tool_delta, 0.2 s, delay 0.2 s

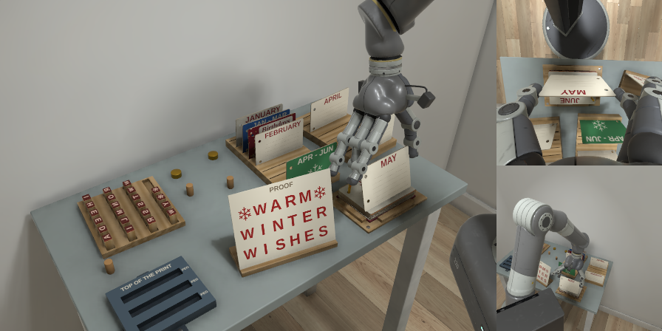R 263 572 776, 9 97 -24, -84 -6 -55, 133, tips 0 -81 176, 30 117 164, 0 76 178, -30 112 167. Base. Camera 692, -1 60 80, 100 2 0

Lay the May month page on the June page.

R460500517502499504485t500504500i500501499m500495501r500500499 B500500500
